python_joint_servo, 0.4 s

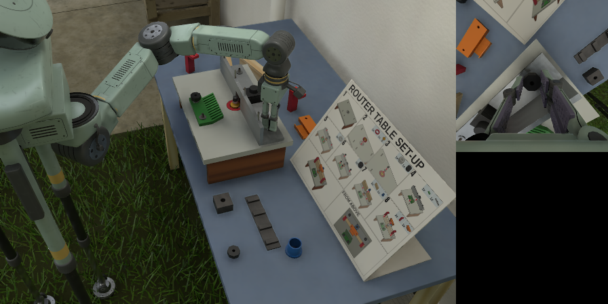R joints -48 106 80 89 74 99 -1, 762 9 171, 0 0 -100, -68 -73 0, 31. Torso joints 584. Base. Camera 344 -894 1030, 21 67 -71, 96 -29 1
arm.servo_j([-0.831, 1.849, 1.400, 1.555, 1.294, 1.735, -0.018])
arm.gripper.move(0.031)
torso.move(0.584)
base.move(0.000, 0.000, 0.000)

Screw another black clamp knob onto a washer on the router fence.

arm.servo_j([-0.826, 1.823, 1.376, 1.553, 1.315, 1.759, 0.828])
arm.gripper.move(0.026)
torso.move(0.583)
